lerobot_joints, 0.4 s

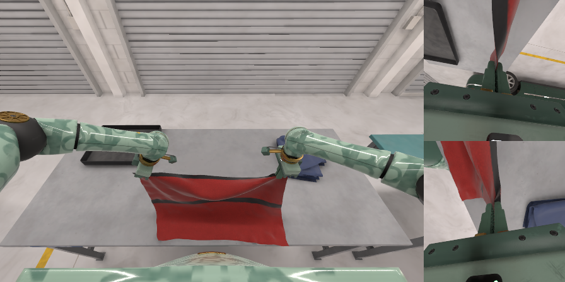R joints 55 46 -81 89 91 -87 -20, 428 -271 1092, -1 0 -100, 100 1 -1, 3. L joints 78 29 -120 86 97 -99 9, 424 282 1105, -1 51 -86, -100 0 1, 2. Torso joints 648. Base. Head 0 49. Camera 91 0 1683, 66 0 -75, 0 -100 0
{"right_j1.pos": 55.0, "right_j2.pos": 45.7, "right_j3.pos": -81.4, "right_j4.pos": 89.0, "right_j5.pos": 91.5, "right_j6.pos": -87.4, "right_j7.pos": -20.3, "right_grip.pos": 3, "left_j1.pos": 78.3, "left_j2.pos": 28.8, "left_j3.pos": -120.0, "left_j4.pos": 86.5, "left_j5.pos": 97.4, "left_j6.pos": -99.1, "left_j7.pos": 8.9, "left_grip.pos": 2, "t1.pos": 647.9, "forward.pos": 0.0, "left.pos": 0.0, "turn_left.pos": 0.0, "pan.pos": -0.1, "tilt.pos": 48.7}

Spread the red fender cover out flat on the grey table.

{"right_j1.pos": 52.9, "right_j2.pos": 37.4, "right_j3.pos": -79.8, "right_j4.pos": 72.2, "right_j5.pos": 86.9, "right_j6.pos": -80.0, "right_j7.pos": -30.8, "right_grip.pos": 5, "left_j1.pos": 71.4, "left_j2.pos": 22.5, "left_j3.pos": -117.1, "left_j4.pos": 68.7, "left_j5.pos": 91.4, "left_j6.pos": -91.6, "left_j7.pos": -1.2, "left_grip.pos": 0, "t1.pos": 647.9, "forward.pos": 0.0, "left.pos": 0.1, "turn_left.pos": 0.0, "pan.pos": -0.3, "tilt.pos": 48.7}
